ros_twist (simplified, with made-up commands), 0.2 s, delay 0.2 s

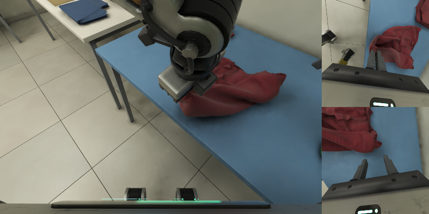R 418 -416 1031, 41 -8 -91, 58 -74 33, 46. L 342 -59 997, 36 -8 -93, 61 -73 30, 4. Base. Head 0 56. Camera 111 0 1262, 56 0 -83, 0 -100 0

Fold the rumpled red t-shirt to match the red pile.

right_twist: {linear: {x: -0.066, y: -0.049, z: 0.010}, angular: {x: -0.08, y: 0.23, z: -0.01}}
right_gripper: {position: 0.046}
left_twist: {linear: {x: 0.040, y: 0.067, z: 0.103}, angular: {x: 0.05, y: 0.04, z: -0.30}}
left_gripper: {position: 0.000}
cmd_vel: {linear: {x: 0.000, y: 0.000}, angular: {z: 0.00}}
head: {pan: 0.00, tilt: 0.00}
